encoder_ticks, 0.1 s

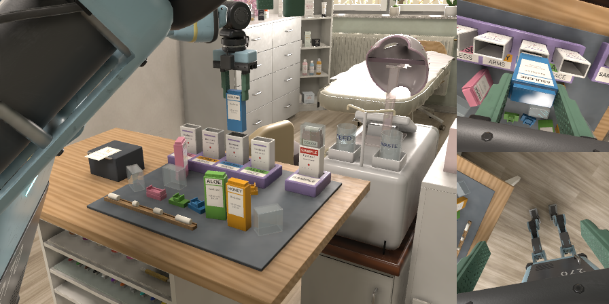R joints 154 -2 -83 55 -57 115 -112, 431 33 506, 0 0 -100, 0 -100 0, 110. L joints -35 119 46 44 111 -90 24, 493 676 235, 0 1 -100, 72 -69 0, 50. Torso joints 436. Base. Camera 288 -479 534, 14 92 -37, 99 -17 -4
3798,2021,1105,2675,1399,3358,770,110,1655,3407,2567,2548,3316,1020,2320,50,436,0,0,2048

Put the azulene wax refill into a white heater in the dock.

3798,2022,1105,2676,1399,3358,770,110,1653,3404,2566,2552,3315,1025,2321,47,436,0,0,2048
